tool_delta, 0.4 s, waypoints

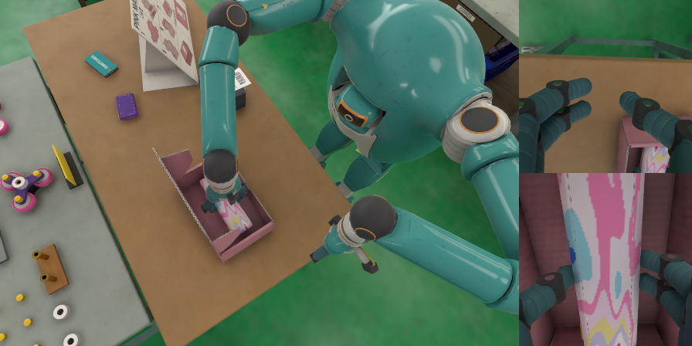R -50 822 282, 0 100 1, 83 0 56, 51, tips 0 -34 145, 12 35 147, -12 35 147. L 195 723 139, -7 100 -3, -84 -7 -53, 24, tips 0 21 145, 12 -20 146, -12 -20 147. Base. Camera 1678, 5 91 41, 100 -5 0

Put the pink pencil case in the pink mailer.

R499494522500500500485t500533487i500471492m500472492 L499501500500500500501t500500500i500500500m500499500 B500500500
